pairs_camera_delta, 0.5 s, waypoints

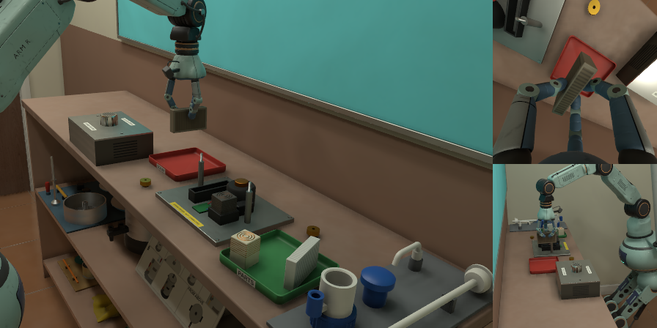R -154 -136 1232, -4 94 34, -59 -29 75, 22, tips 0 -22 146, 15 10 145, -14 10 145. Base. Camera 502, 6 -93 -36

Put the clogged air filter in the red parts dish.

position x=-40 y=+42 z=+92 rotation rx=+1.9 ry=-0.4 rz=+1.0 grip=-15 thumb thumb_x=+0 thumb_y=+9 thumb_z=-4 index index_x=-1 index_y=-6 index_z=-2 middle middle_x=+1 middle_y=-6 middle_z=-2 | base forward=+0 left=+0 turn_left=+0.0
